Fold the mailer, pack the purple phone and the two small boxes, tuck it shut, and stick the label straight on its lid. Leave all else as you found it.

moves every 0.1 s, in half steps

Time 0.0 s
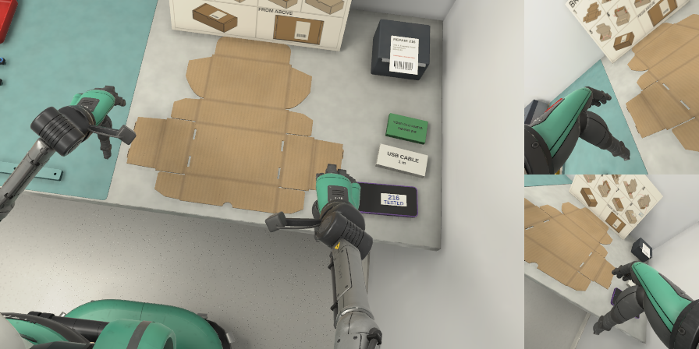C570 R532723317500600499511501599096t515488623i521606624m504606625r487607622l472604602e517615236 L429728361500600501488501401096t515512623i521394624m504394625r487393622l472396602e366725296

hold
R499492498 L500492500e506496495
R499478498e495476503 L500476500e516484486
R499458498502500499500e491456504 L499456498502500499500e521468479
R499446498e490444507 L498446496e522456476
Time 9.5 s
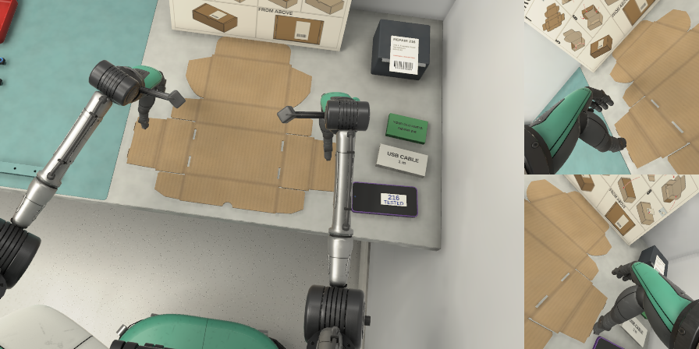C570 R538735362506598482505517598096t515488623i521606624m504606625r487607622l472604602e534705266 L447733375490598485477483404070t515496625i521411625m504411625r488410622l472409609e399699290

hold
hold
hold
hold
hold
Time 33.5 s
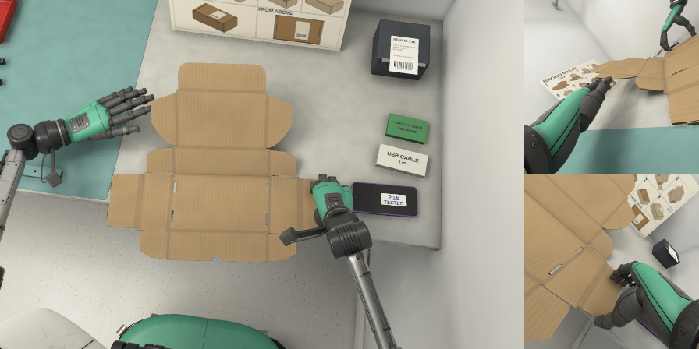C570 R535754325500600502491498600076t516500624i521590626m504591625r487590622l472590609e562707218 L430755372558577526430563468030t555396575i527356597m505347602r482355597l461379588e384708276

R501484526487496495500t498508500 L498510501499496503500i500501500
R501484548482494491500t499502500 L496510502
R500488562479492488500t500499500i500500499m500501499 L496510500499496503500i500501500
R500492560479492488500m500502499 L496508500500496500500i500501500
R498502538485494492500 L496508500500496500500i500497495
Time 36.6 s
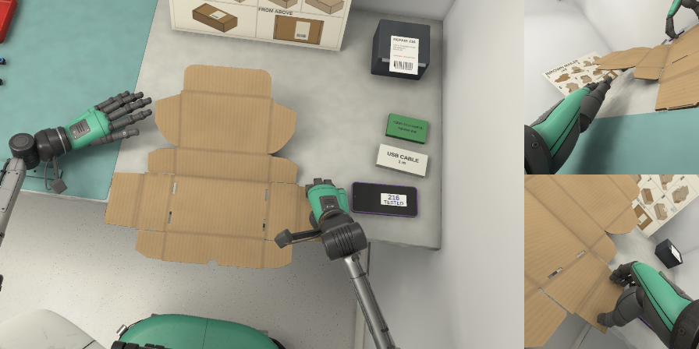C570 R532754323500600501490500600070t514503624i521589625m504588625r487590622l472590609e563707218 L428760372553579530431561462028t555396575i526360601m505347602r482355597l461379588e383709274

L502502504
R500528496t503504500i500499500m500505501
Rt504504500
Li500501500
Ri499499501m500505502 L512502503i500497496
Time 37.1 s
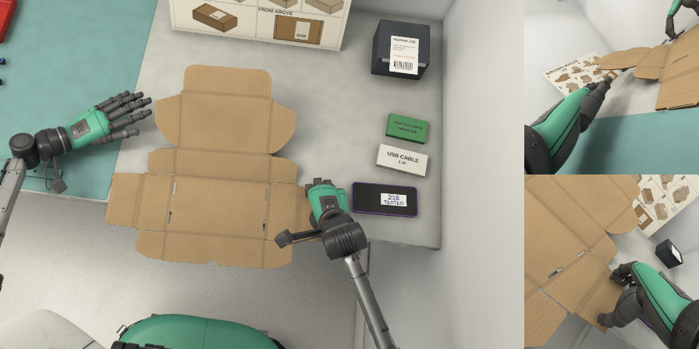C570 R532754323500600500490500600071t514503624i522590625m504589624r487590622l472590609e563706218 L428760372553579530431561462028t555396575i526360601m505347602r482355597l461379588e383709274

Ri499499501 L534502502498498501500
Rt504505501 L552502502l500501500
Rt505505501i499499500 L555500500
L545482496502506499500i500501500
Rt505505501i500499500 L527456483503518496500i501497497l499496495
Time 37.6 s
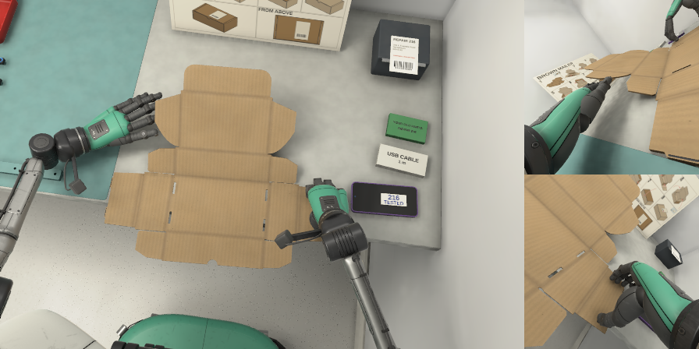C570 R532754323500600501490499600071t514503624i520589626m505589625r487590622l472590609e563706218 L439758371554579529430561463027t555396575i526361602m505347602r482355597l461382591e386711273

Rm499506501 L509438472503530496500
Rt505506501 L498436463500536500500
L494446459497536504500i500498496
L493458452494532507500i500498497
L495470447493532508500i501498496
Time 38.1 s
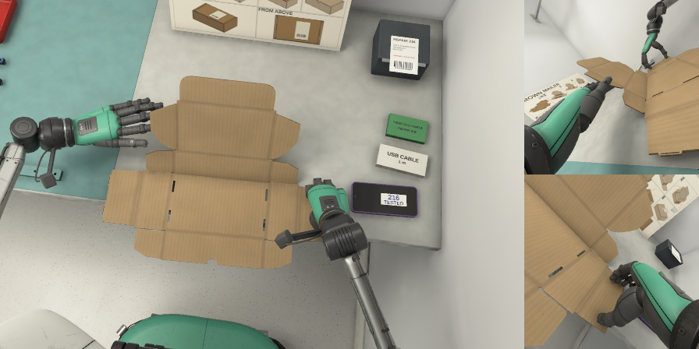C570 R532754323500600501490499599071t514504624i521589626m504589625r487590622l472590609e563706218 L438745359558581512421559484028t555396575i526358600m505347602r482355597l461380588e378708273

L495480443492534511500e467482500
Rt506506501i501500499 L493488439488530512500i502497495
L492496431483522515500i502497494
L492506426478514515500i503497494
Rt506507501 L491512425475512518500i503498494
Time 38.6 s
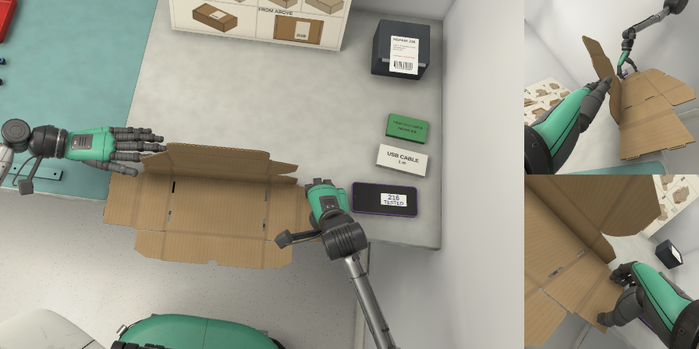C570 R532754322500600500490500599070t514504625i521589625m504589625r487590622l472590609e563706218 L435743341549587490413548493030t555396575i525356597m505347602r482355597l461380588e369705269

Ri500500501m498506502 L492514435475510518500
L494514454476506516500i503499495
L496516469479504512500i503500497
Rt507507500 L497516475479504512500i504500499
L498516477479504512500
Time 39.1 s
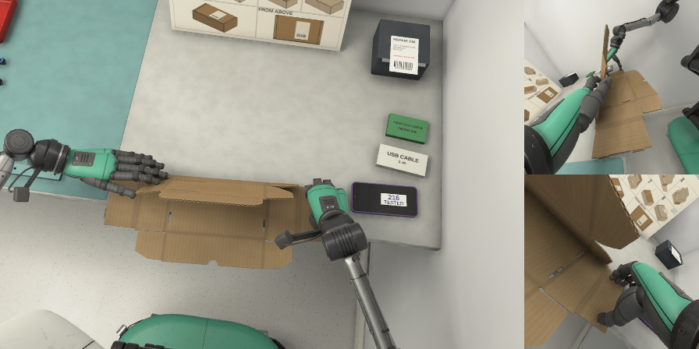C570 R532754322500600501489499599070t514504624i521589626m504589626r487590622l472590609e563706218 L433747329537588471407535488030t555396575i527355591m505347602r482355597l461379588e365704266

L499518479479504512500i503500501
Rm498506501 L500520480481502511500i502500502
Rt508507501 L500522482479502512500i501501503
L507526486487498515500i500502504
L521530492505494520500i499502504
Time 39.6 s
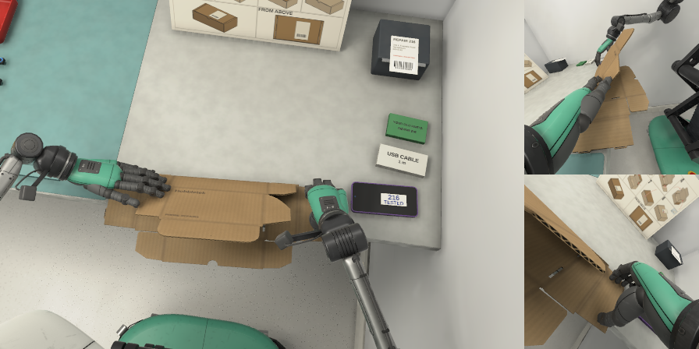C570 R532754322500600501489499599070t514504624i521589626m504590626r487590622l472590609e563706218 L432751324529586458404525485031t555396575i530354592m505346601r482355597l461379588e365704268

L527528496518492525500i498502503
L524520500523494525500i498502503
Rt509507500m499506500 L519518502523496525500i498502504
L518522500523498525500i499503505
L515522499522498527500i499505507m499504505
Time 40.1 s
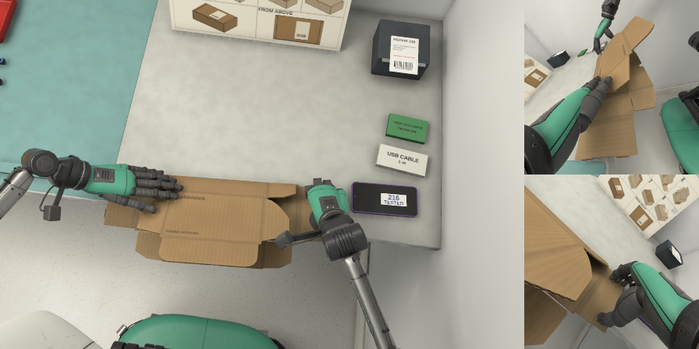C570 R532754322500600501489499599071t514504624i522589626m504591625r487590622l472590609e563706218 L437755325516596479403512481034t555396574i527351589m503342596r482355597l461379588e362703264

L510520498520496528500i499507509
Ri499500500m499504501 L509520496516494530500i499508510m501505507e487488500
Rt509507501m499503501 L506522495516494530500i499509512m501506508
Rm499502501 L505524497511496528500i499510514m502507509
L503530496504500522500i498511514m502509511
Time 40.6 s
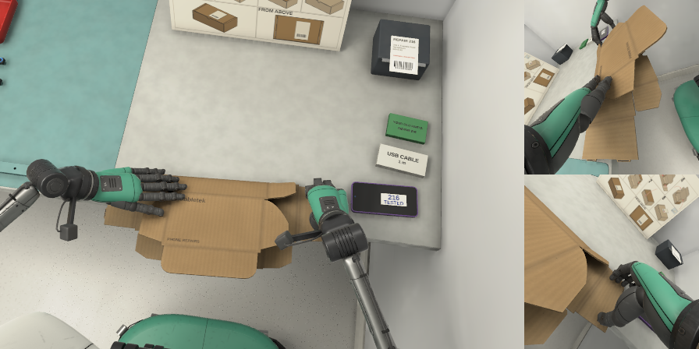C570 R532754322501600501489499599071t514505624i521589626m504592625r487590622l472590609e563706218 L438755325506600495403504475035t556396574i528349587m503342597r482355597l460379588e358700262

Rm499501501 L501536497i498514517m502510512
L498540496i498515518m502511512
Rt510506501m500500501 L498540496
L498538496i497516519m503511512
Rm500499501 Li497517520
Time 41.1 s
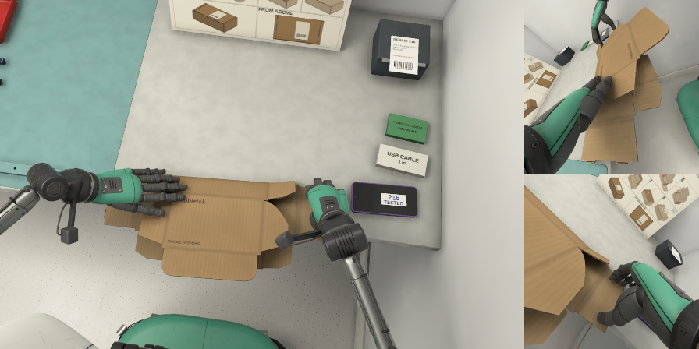C570 R532754322501600501489499599070t515505625i521589626m504592625r487590622l472590609e563706218 L438756325508600497403507476034t555396575i529350588m504343598r482355597l460379588e358701261

Li496519521m503512513
Rm499499501 L496530497490504520500i496520522m502513513
Rm499498501 L496524497483506515500i495522522m502513514
Rt510505500 L495520498478508510500i495523522m503513513l500501500
L490516498477510507500i495523522m503513512
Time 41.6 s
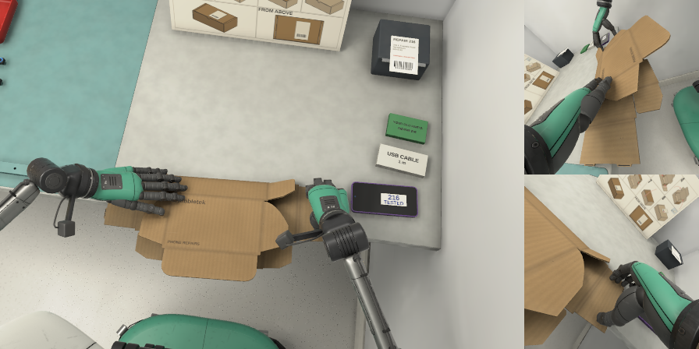C570 R532754322500600501489499599071t515504624i521589626m504591625r487590622l472590609e563706218 L439755325512599490403510478030t555396575i527355595m502348603r482355597l461380589e359701262

Rt509506500m499498500 L485514496477510502500i495522520m504511511
L480512494474510497500i496522519l499496495
Rm498498501 L477510493472510493500m505509508
L478508495473510490500i498519515m505508507
Rt505507501 L476498500473510486500i498518513
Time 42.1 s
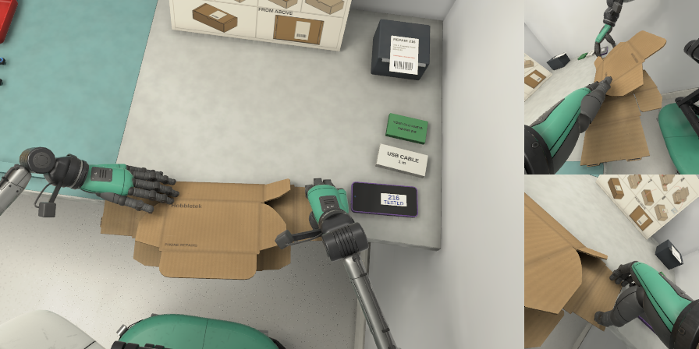C570 R532754323500600501490499599070t520504624i521589626m503588625r487590622l472590609e563706218 L436754324523593470403518482021t555396575i525365606m507355610r482355597l461380589e362703265

Rt503507501 L468484506473512480500i498514510m502503503
Rt502507501m500500501 L469474515485510478500i500510507m500499499
Rt501507501 L485472525507506481500i501503502m498493494
Rt500508501m500501501 L499476531521502488500i501499499m497491491
Rt499508500 L505478533525500488500i502496497
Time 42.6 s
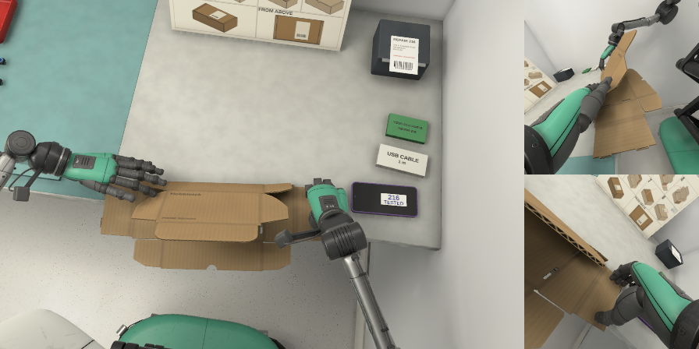C570 R532754323500600500490500600070t519504625i521589626m503588625r487590622l472590609e563706218 L432748328536588469407534488020t555396575i524374612m505349604r482355597l460380588e364703267

Rm500502501 L505478538525498488500i502495496
Rt498507500 L506484541524496486500i502494495m499498498
Rt497508500m501502501 L507488548523496487500i502494495
L508490549520496486500i501493494
Rt496507500 L507492561522494485500i501491492
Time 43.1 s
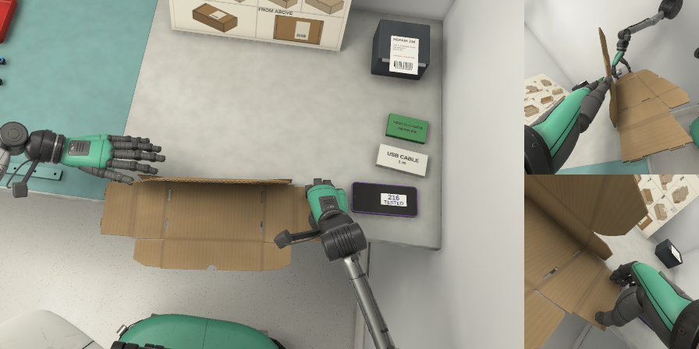C570 R532754322500600501491499600070t519504624i521589626m503589625r487590622l472590609e562707218 L433744339547587487412547493026t555396575i526364604m504346601r482355597l460379588e367704268

Rt495507500 L505498575523490483500i500493493
Rm501502501 L495504578521486483500i500495495
Rt494507501 L484508561515484489500i500497497
L480510538506486495500
Rt493508500m502502501
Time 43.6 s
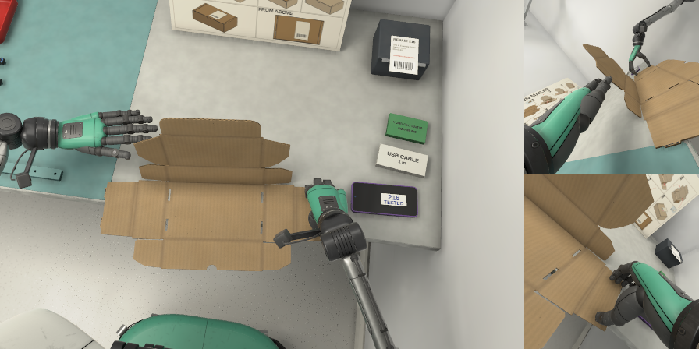C570 R532754322500600500491500600070t518504625i521589626m504589625r487590622l472590609e562707218 L431744354557582504418557490030t555396575i527357597m504346601r482355597l460379588e373705273

Rt493508500m502502501 L499504507500496500500
Rt492508500
Rt492508500
hold
Rt492508500
hold
Rt491508500m500500501
Rt491508499 L504502505
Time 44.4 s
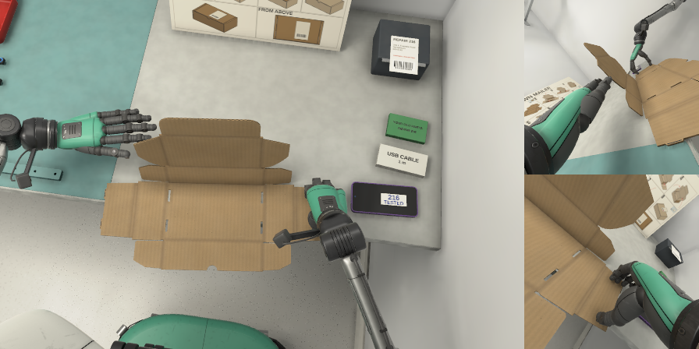C570 R531754322500600500491499600070t516504625i521589626m505590625r487590622l472590609e562707218 L431744354557582505418557490030t555396575i527356597m504346601r482355597l460379588e373705273

hold
hold
Rm500500501
L497502499
Rt495504500 L465502481498494501500
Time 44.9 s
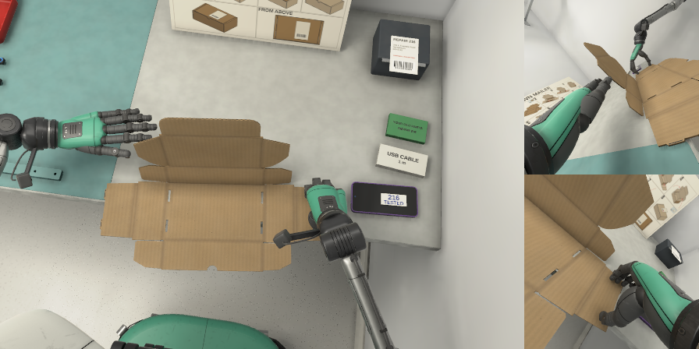C570 R531754323500600501491499600067t512508624i521589626m505590625r487590622l472590609e562707218 L431744354557582505418557490030t555396575i527356597m504346601r482355597l460379588e373705273

Rt497503500 L431502462499488503500e440498438
Rt498502501m499500501 L427508435498480510500e419494403
Rt499502501 L451514415496474515500e418488382
Rt499501501 L478520402494472520500e425476374
Rt501500501 L493520401493470523500
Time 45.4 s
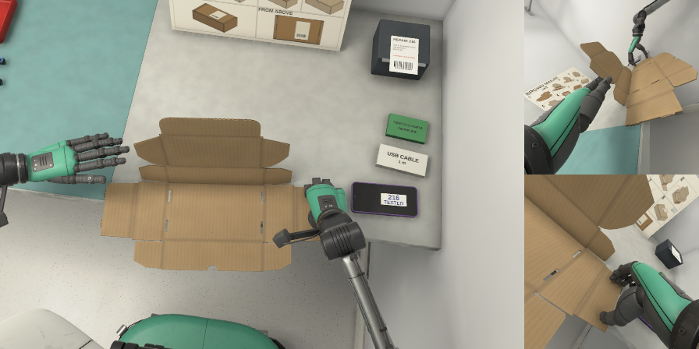C570 R531754323500600501490499600066t511508624i521589626m504589625r487590622l472590609e562707219 L417746340549586512417550476030t555396575i527356597m504346601r482355597l460379588e355703249

Rt501499501 L502520402493470523500
Rt502498501 L510522404493472523500
Rt502498500m499501501 L532524423491474522500
Rt503497500 L558524444490478520500
Rt504496500 L576524460489480519500e506510504
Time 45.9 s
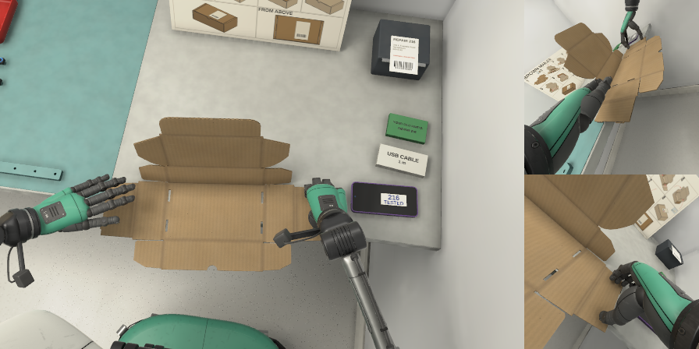C570 R532754323500600501490499600066t512508625i521589626m504589626r487590622l472590609e562706219 L421753316526595515418530451030t555396575i527357597m504346601r482355597l460379588e343690233

Rt504496500 L586526470488482517500e546564489
Rt505495500 L588526480488482517500
Rm499503501 L582526495490484516500
R504528494t506495500m499503500 L570522507494488512500
R504524494t506494500 L552520517496494506500
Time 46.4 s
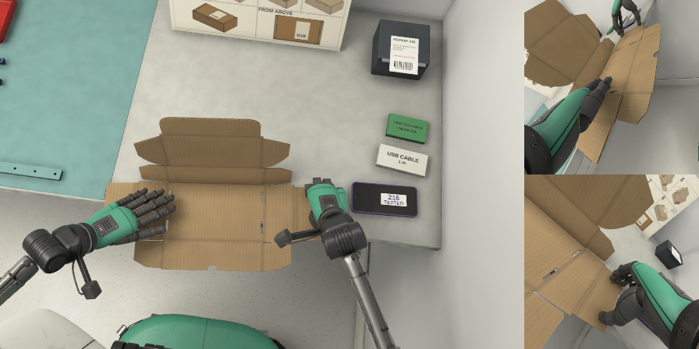C570 R532754323500600501490499599067t513507624i521589626m504589626r487590622l472590609e563707219 L439758312512599509423516439030t555396575i527357597m504346601r482355597l460379588e359708232

R501520493 L541516521
R501516493t505493500 L533516524
R501514493t505493500 L527512525
R501514493500502500500t505493500m499501501 L515506531
R500514496498504501500 L505502533500504500500
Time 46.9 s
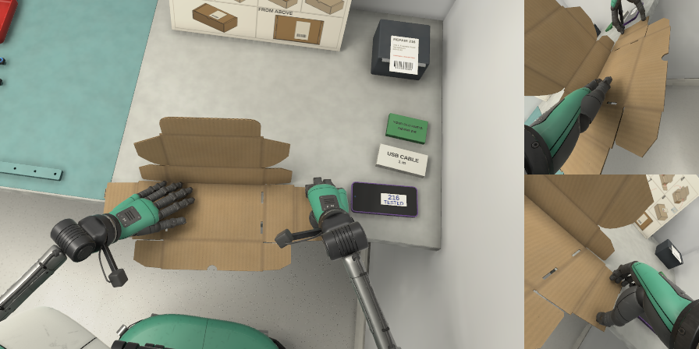C570 R532754323500600501490499600071t517503625i521589626m504591625r487590622l472590609e563706218 L448762318511599509423514438030t555396575i527357597m504346601r482355597l460379588e368714237

R500514496498508501500m499500500 L500500533500506500500
R500514496498510501500t501498499m499499500 L499500531500510500500r500500501
R500512496497512499500t499500499 L499500531500510500500
R495506498497504499500 L491496518500508500500
R482486500497486499500t499502500m500498501 L474482477r499501501
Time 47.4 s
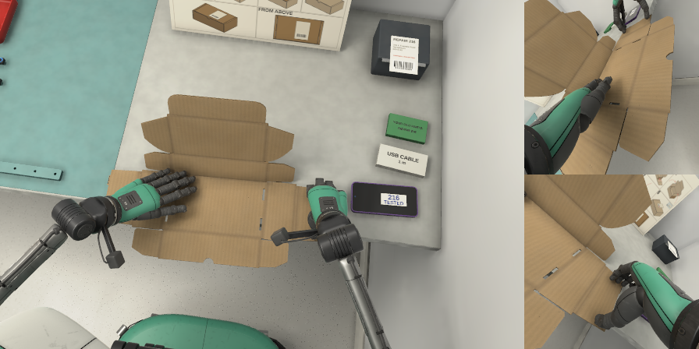C570 R532754322500600501497499600075t518500624i520589626m503591625r487590622l472590609e561708218 L448762325511599508419513443030t555396575i527357597m504346601r483355598l460379588e367713245

R469474499498468501500t498503501i501500500 L458472436501502497500r499500500
R459474497500460500500t498503501 L456474408504502494500r500499499
R455488493500460500500m501500500 L464486400505504491500
R452498492498460501500 L475498397506506490500e446440419
R455500495498460501500t499501500 L482504396507508488500r500501500e453434425
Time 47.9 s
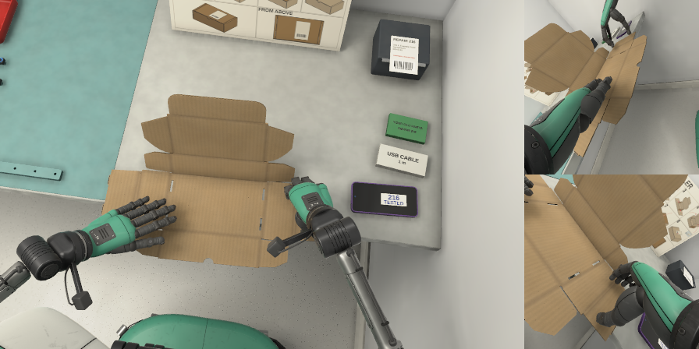C570 R522750321500600500466500594071t516504625i521589626m504589626r487590622l472590609e565704222 L439757305517598511418520446030t555396575i527357597m504346601r482355597l460379588e352701229

R457500498500458500500 L485508394507508488500e455428433
R458500500502460499500 L496510398506506488500e464436448
R460500504502460499500 L522514406499504489500e492472455
R461500507502460499500 L549518421493502490500e522512454
R464502508504460498500 L574522441489502492500e553548453
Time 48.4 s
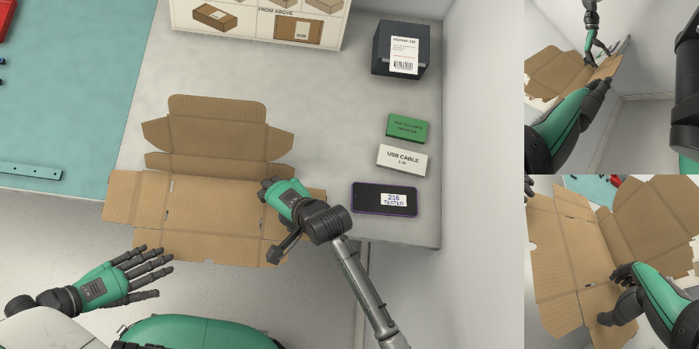C570 R511750322501600501435500576070t515504625i521589626m504589626r487590622l472590609e565704229 L441760281527595513418530450030t555396575i527357597m504346601r482356597l460379588e347691214

R465500510504460498500 L574520460489502496500e560554463
R464502508504460498500 L548512480
R462500509504460498500 L516504492497500499500
R462502509503460496500
R463500511503460496500
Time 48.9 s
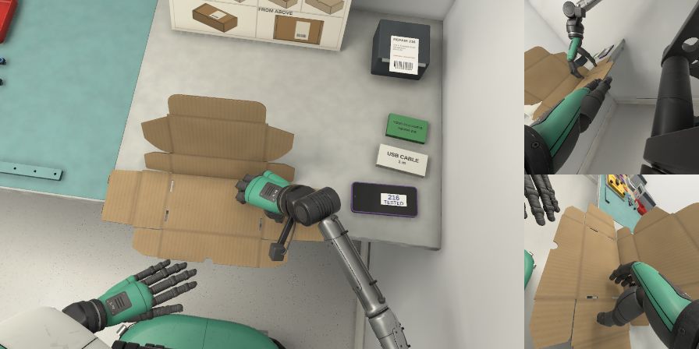C570 R502751324502600505413499549070t515504625i521589626m504589626r487590622l472590609e562704238 L452762275529595508419529449030t555396575i527357597m504346601r482356597l460379588e355698209

R464500508502460499500
R467502514502462499500
R471510527504466498500
R477512535504472498500
R487508524
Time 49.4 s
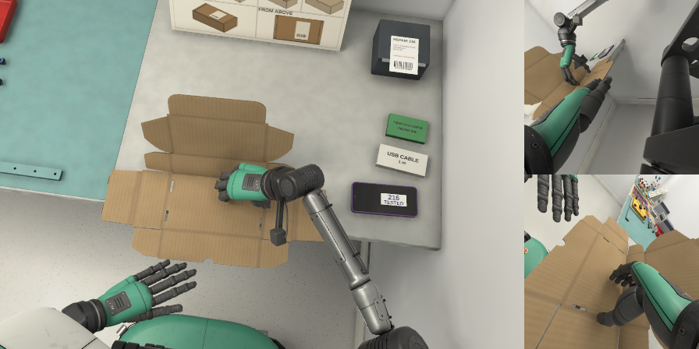C570 R494752330502600509402500520070t515504625i521589626m504589626r487590622l472590609e555704249 L451762275529595508419529449030t555396575i527357597m504346601r482356597l460379588e355698209

hold
R499500498500500500500
R501498497
hold
hold
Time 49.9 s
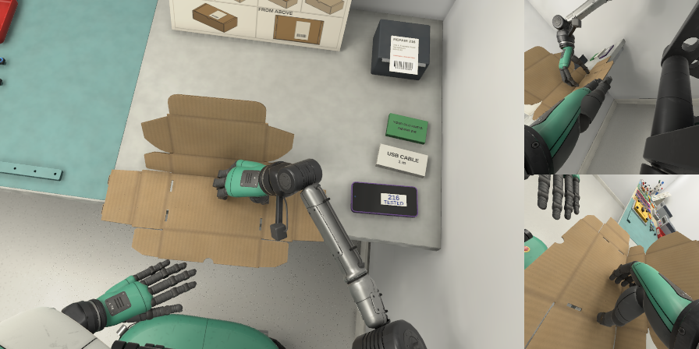C570 R494752331502600509402500518070t515504625i521589626m504589626r487590622l472590609e554704251 L451762275529595508419529449030t555396575i527357597m504346601r482356597l460379588e355698209

L497498499
L496498497
L496498497
hold
hold
hold
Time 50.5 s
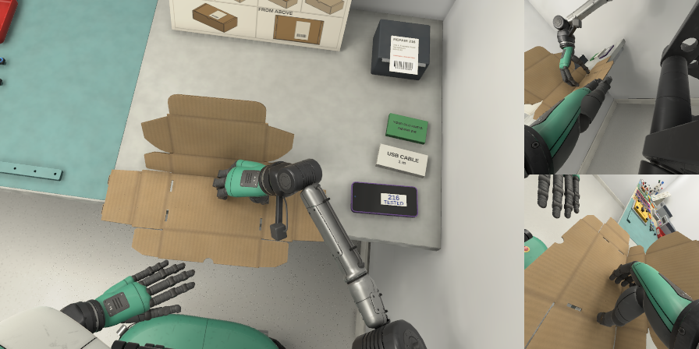C570 R494752331502600509402500518070t515504625i521589626m504589626r487590622l472590609e554704251 L451762275529595508419529449030t555396575i527357597m504346601r482356597l460379588e355697209

R497506499 L505538497
R495514498 L513572498500498500500
R496518497 L526572523
R499516498 L536540547
R502520499 L529514544
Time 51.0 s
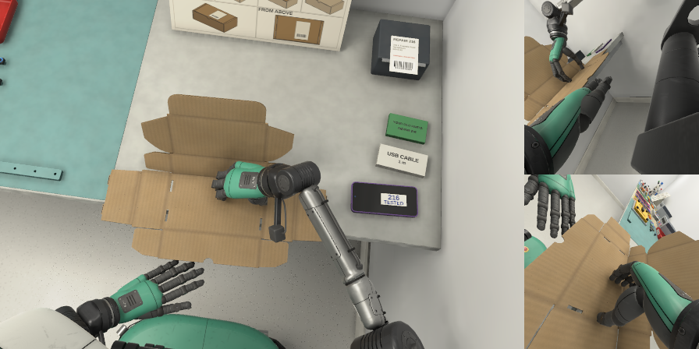C570 R493754330501600509402499518070t515504625i521588626m504589626r487590622l472590609e554705250 L454773277529595508419529449030t555396575i527357597m504346602r482356597l460379588e361705214

R502524499 L513502518
R502526499i500502500 L502486504
L499470503
Ri500503500 L499460503
Rt500502500i500504500 L501456506
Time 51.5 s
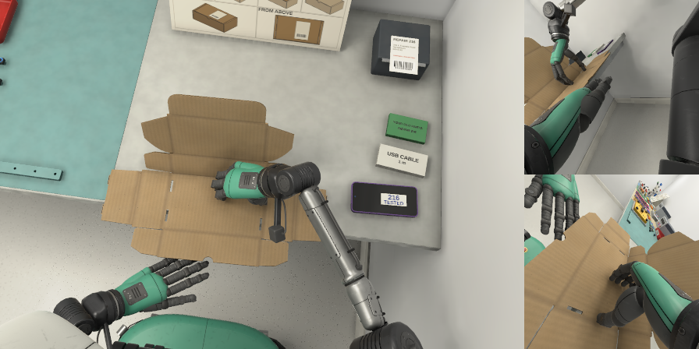C570 R493754331500600509402499518070t515503624i521587625m504589626r487590622l472590609e553705250 L457770281529595508419529449030t555396575i527357597m504346602r483358600l460379588e362706214

L502452513r499497498
Rt500502500i500504500 L503450521r499496496
Ri500505500 L503452530l500497496
Rt500502500 L505458538r500498497e505510515
Rt500502500 L505464544l499494492e508516523
